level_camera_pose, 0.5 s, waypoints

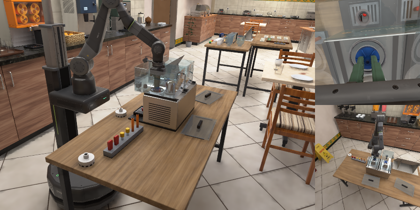R 15 489 1343, 0 100 0, 43 0 90, 14. Base. Camera 714, 2 42 91, 100 -4 0
R504622586500600500543500590014 B500500500

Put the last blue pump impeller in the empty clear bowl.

R504622586500600500543500590028
